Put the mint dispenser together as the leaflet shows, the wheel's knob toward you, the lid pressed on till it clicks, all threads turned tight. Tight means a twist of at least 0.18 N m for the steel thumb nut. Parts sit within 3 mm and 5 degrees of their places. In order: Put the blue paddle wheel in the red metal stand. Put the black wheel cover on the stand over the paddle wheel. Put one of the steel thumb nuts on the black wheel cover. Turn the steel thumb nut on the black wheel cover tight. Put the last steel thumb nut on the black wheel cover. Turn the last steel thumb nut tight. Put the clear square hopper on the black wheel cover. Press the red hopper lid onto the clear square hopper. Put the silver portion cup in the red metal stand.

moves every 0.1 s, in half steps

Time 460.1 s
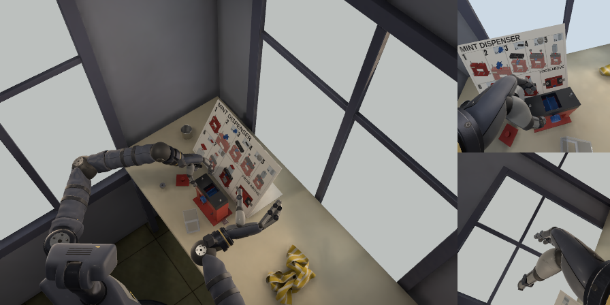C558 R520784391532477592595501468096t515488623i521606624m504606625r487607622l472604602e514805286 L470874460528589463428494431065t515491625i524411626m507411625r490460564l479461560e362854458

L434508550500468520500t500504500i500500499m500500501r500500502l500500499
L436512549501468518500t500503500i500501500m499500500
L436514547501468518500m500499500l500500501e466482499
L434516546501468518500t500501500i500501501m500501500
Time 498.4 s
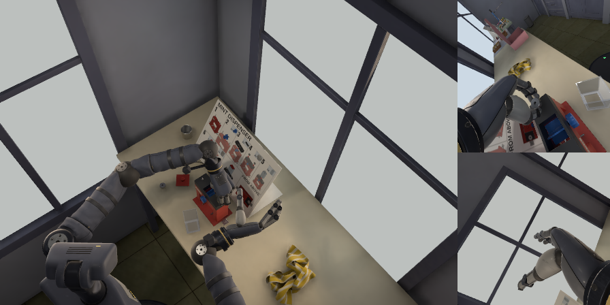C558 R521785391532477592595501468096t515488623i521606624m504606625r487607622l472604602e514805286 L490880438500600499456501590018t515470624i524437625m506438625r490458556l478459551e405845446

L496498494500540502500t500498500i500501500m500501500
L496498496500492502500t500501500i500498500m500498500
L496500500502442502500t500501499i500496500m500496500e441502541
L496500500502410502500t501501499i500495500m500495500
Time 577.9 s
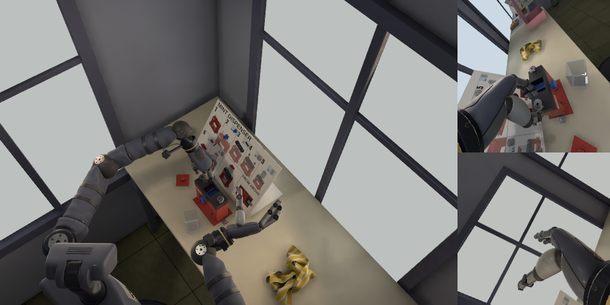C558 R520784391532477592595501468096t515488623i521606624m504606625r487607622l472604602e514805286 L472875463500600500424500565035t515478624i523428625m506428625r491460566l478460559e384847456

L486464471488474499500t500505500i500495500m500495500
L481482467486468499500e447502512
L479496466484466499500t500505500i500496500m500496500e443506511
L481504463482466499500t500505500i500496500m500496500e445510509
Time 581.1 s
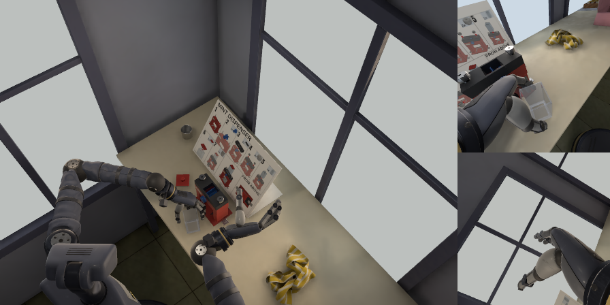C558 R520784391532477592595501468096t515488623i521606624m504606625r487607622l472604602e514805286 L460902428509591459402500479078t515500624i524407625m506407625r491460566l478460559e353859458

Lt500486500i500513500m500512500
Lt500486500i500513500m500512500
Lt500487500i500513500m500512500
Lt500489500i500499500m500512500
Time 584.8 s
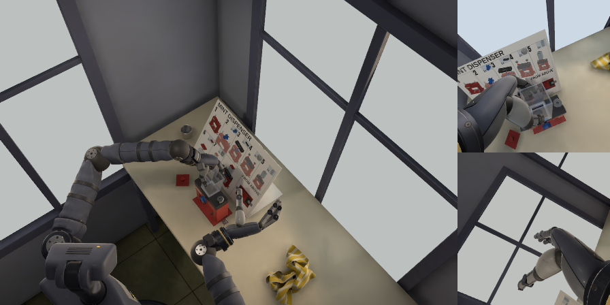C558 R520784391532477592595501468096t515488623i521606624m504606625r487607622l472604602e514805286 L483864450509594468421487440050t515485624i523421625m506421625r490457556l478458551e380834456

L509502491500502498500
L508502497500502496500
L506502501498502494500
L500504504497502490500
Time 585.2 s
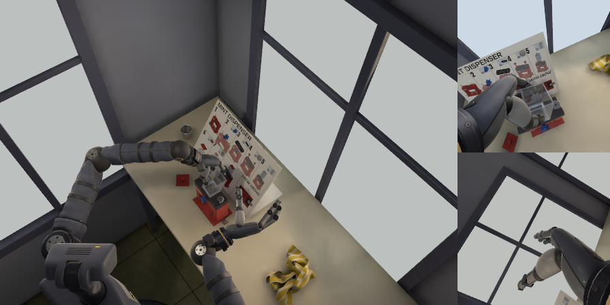C558 R520784391532477592595501468096t515488623i521606624m504606625r487607622l472604602e514805286 L485864450512593466420489442050t515486624i523421625m505421625r490457556l478458551e381835456

L492506505497500486500
L490506505497502484500
L492506505497504486500t502463490i500519497
L494504502497500488500
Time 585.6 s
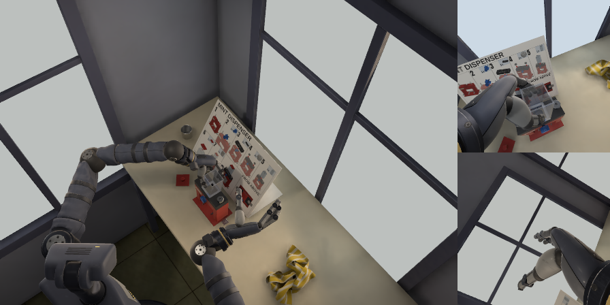C558 R520784391532477592595501468096t515488623i521606624m504606625r487607622l472604602e514805286 L483865450520591464418495443050t516486625i523421625m505421625r490457556l478458551e375839457

L496504502497494492500
L498504502498494494500
L496506504498500494500
L494508504500502494500
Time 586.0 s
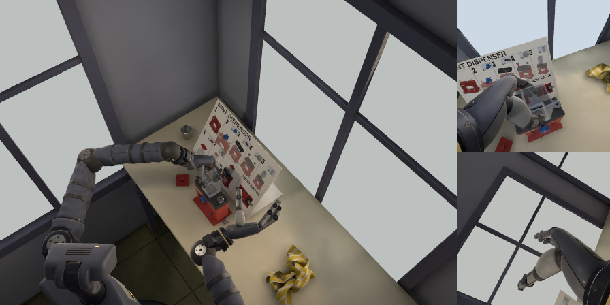C558 R520784391532477592595501468096t515488623i521606624m504606625r487607622l472604602e514805286 L482866451524590463419497441050t515486624i524421626m506421625r490457556l478458551e372841458

L492508503504500496500
L494508500
L496506500502500500500
L498506498502500500500
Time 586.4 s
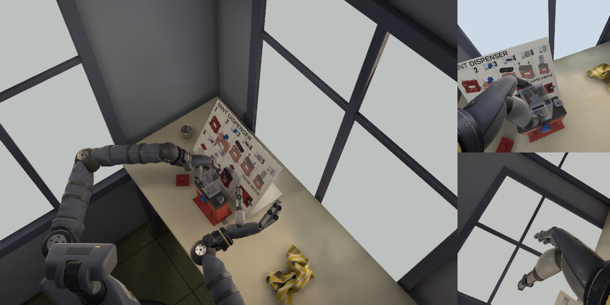C558 R520784391532477592595501468096t515488623i521606624m504606625r487607622l472604602e514805286 L481866451526590465420500441050t515486624i524421626m506421625r490457556l478458551e370841458

hold
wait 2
L500506498500500502500t502465491m500516496
L500504498t500482497i499509499m500508498
L500502498t500501500i500499500m499500500
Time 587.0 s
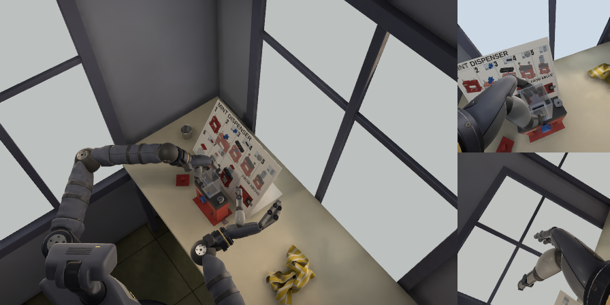C558 R520784391532477592595501468096t515488623i521606624m504606625r487607622l472604602e514805286 L480866451526590465420500440050t515486624i524421626m506421625r490457556l478458551e369841458

Lt500502500i500498500m499499500
Lt500503500i500498500m500498500
Lt500503500i500497500m500497500
Lt500509500i500492500m500491500r500502502l500501502
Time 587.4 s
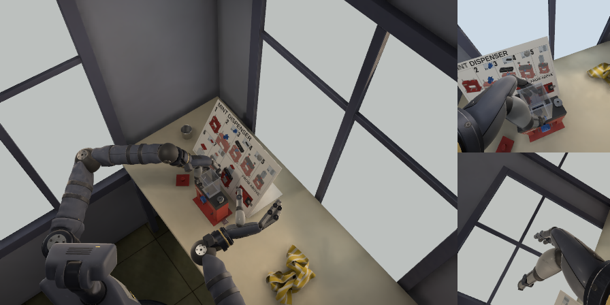C558 R520784391532477592595501468096t515488623i521606624m504606625r487607622l472604602e514805286 L480866451525590465420500440057t515489624i524418626m506418625r490457556l478458551e369841458

Lt500511500i500489500m500488500r500501504l500501503
Lt500507500i499493500m500493500r500502507l501502506
Ll500501504
L498496502r500500504
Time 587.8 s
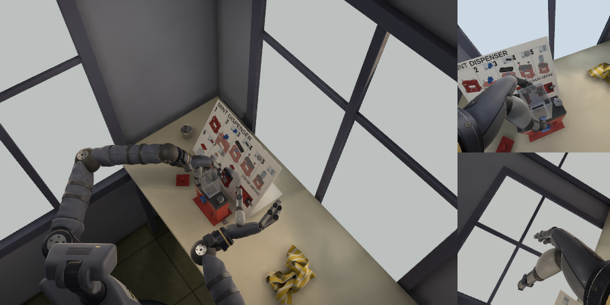C558 R520784391532477592595501468096t515488623i521606624m504606625r487607622l472604602e514805286 L480866451525590465420500441076t515499625i524408626m506408625r490459561l478460555e370841458

L495482506r500500502l500500502
L489462515r500500502
L480442526500498500500
L471432533500496500500t500501500i500498500m500499500r500501501l501500501e480466498
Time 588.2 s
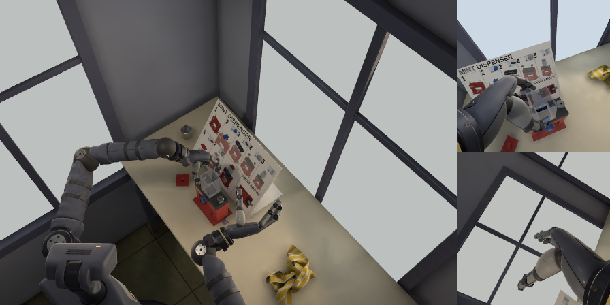C558 R520784391532477592595501468096t515488623i521606624m504606625r487607622l472604602e514805286 L478859454525590465420499440076t515499625i523408626m506408625r490459565l478460558e368839458

L457458540502484500500r500501501
L443498543504472498500t500502500i500498500m500497500l500500501
L439532541502466498500l500501501
L443550537502466498500t500502500i500498500m500497500
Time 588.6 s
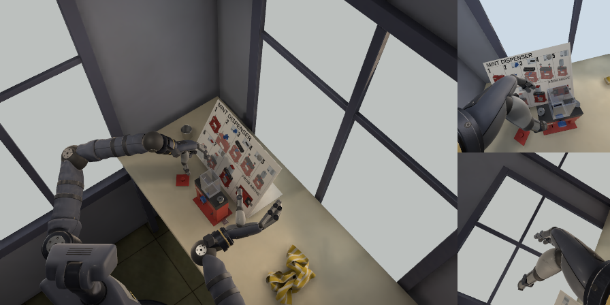C558 R520784391532477592595501468096t515488623i521606624m504606625r487607622l472604602e514805286 L469855462531591471430502429079t515500625i523406626m506406625r490460566l478460559e357837458

L448560532502466496500
L450566528500466496500t500502500i500497500m500498500
L450568526498466496500
L450570528498466494500t501503500i500498500m500498500
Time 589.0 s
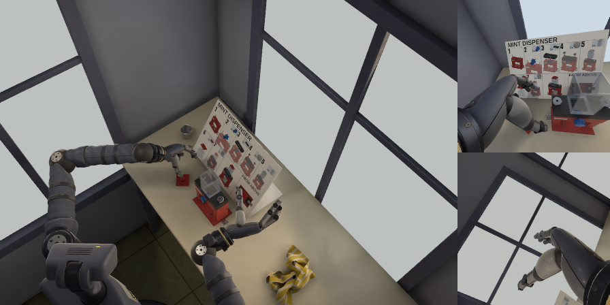C558 R520784391532477592595501468096t515488623i521606624m504606625r487607622l472604602e514805286 L456870470541589482453503412085t514503624i524403626m506404625r490460566l479461559e345843457

L450570528497466492500
L452572526497466492500t500503500i500498500m500497500e455524488
L452574526497466492500e459520487
L454576526495468490500t500502500i500498500m500497500
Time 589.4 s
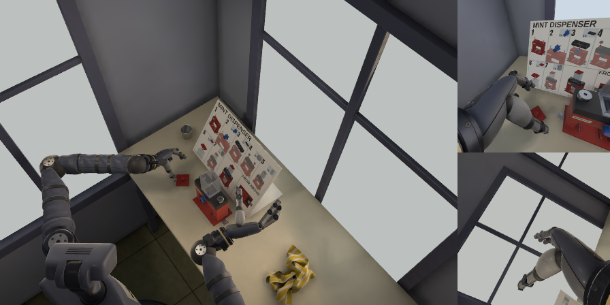C558 R520784391532477592595501468096t515488623i521606624m504606625r487607622l472604602e514805286 L447884476549587490475504403090t515506624i524401626m506401625r490460566l479461559e335849454

L458576522495470490500
L465570519495472492500i500499500
L479556512496480494500
L490542505498488496500
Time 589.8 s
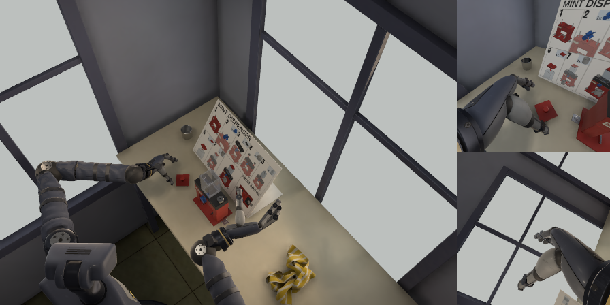C558 R520784391532477592595501468096t515488623i521606624m504606625r487607622l472604602e514805286 L439900481556583499496501400094t515508624i524399626m506399625r490460566l479461559e330854452

L498524500
L500508500
L500500500500500500500
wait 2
Li499499500m500505500
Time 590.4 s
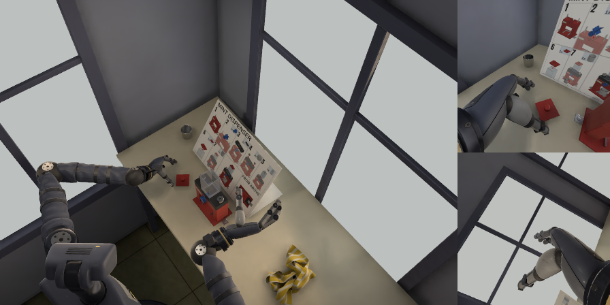C558 R520784391532477592595501468096t515488623i521606624m504606625r487607622l472604602e514805286 L438904481557582500500500400094t515508624i524399626m506399625r490460566l479461559e330856452

Lt500502499i496498499m499524495
Lt500503499i494497499m499548476
Lt500504499i493497499m500548460
Lt500503499m501529457
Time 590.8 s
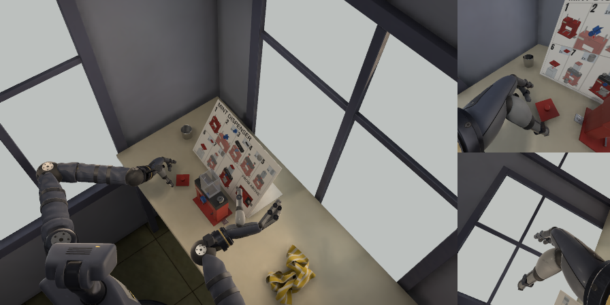C558 R520784391532477592595501468096t515488623i521606624m504606625r487607622l472604602e514805286 L438904481557582500500500400074t515510623i518397625m505446602r490460566l479461559e331856452

Lm501510473
hold
Lm500501497
hold
Lm500500499
